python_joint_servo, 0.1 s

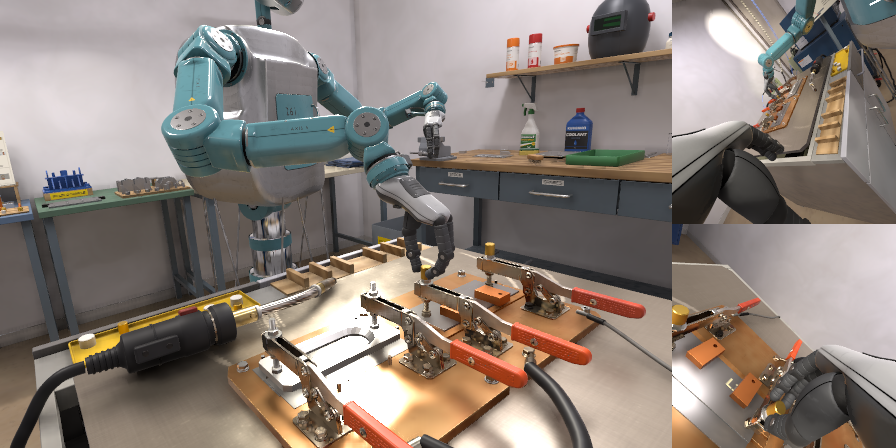R joints 36 48 -35 88 26 -69 55, 549 -415 899, 0 0 -100, 88 -48 0, 15, tips 14 31 124, 24 61 125, 6 62 125. L joints 25 53 -11 102 97 -82 -55, 424 284 1004, 4 -17 -98, -24 96 -18, 96, tips 15 12 123, 21 -106 124, 4 -106 125. Torso joints 369. Base. Camera 670 -1003 1119, -40 88 -24, 92 40 -6
right.servo_j([0.636, 0.841, -0.618, 1.530, 0.449, -1.208, 0.951])
right.gripper.move(0.015)
right.move_thumb(0.014, 0.031, 0.124)
right.move_index(0.024, 0.061, 0.125)
right.move_middle(0.006, 0.062, 0.125)
left.servo_j([0.441, 0.920, -0.191, 1.781, 1.689, -1.429, -0.964])
left.gripper.move(0.096)
left.move_thumb(0.015, 0.012, 0.123)
left.move_index(0.021, -0.106, 0.124)
left.move_middle(0.004, -0.106, 0.125)
torso.move(0.369)
base.move(0.000, 0.000, 0.000)

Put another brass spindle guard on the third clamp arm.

right.gripper.move(0.021)
right.move_thumb(0.014, 0.029, 0.124)
right.move_index(0.024, 0.065, 0.125)
right.move_middle(0.006, 0.066, 0.125)
